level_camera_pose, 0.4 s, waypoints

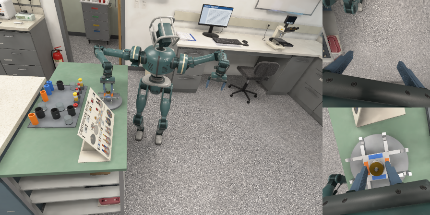R -319 919 1195, 5 94 -33, -99 0 -13, 44. L 521 749 1167, 0 100 0, 100 0 -9, 110. Base. Camera 1034, 9 65 75, 99 -13 0
R420730549505594467401500487044 L630687542500600500600500491110 B500500500

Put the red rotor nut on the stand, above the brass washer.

R410724544504596473401500484048
